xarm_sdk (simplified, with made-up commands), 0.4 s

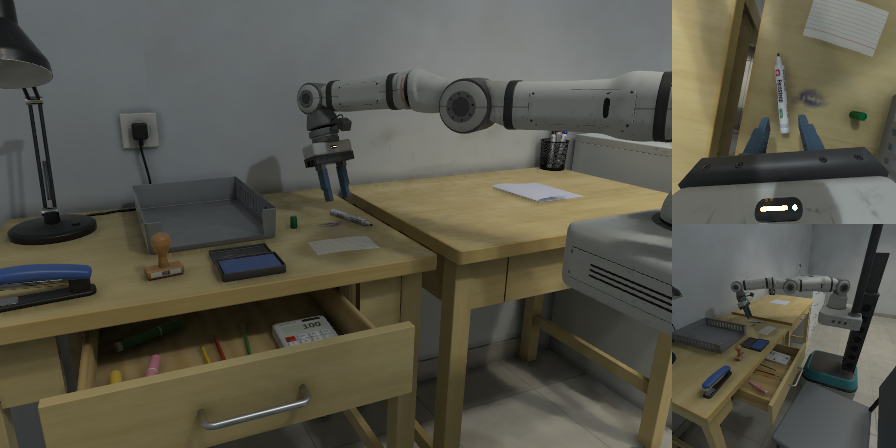R 655 376 180, -31 -10 -95, -30 95 0, 40. Camera -412 815 468, 88 -36 -30, -38 -93 0
arm.set_servo_cartesian([654.9, 376.4, 180.4, -179.8, -18.8, -162.6])
arm.set_gripper_position(312)

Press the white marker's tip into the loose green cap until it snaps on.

arm.set_servo_cartesian([644.0, 371.8, 151.3, -179.8, -18.9, -162.6])
